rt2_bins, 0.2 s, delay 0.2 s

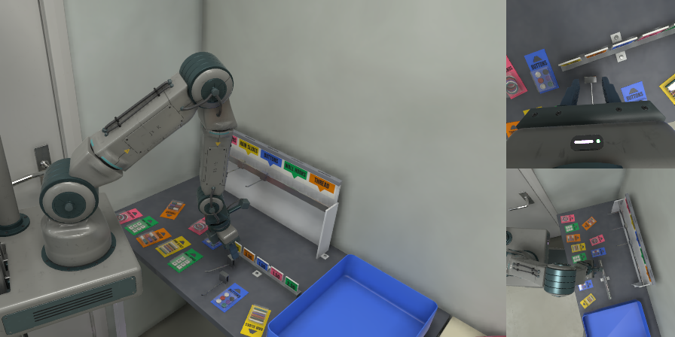R 471 -3 62, 34 2 -94, 7 -100 0, 42. Base. Camera -15 -847 906, 47 73 -50, 86 -50 8

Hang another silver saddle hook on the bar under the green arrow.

0 128 128 119 128 127 126 157 128 128 128
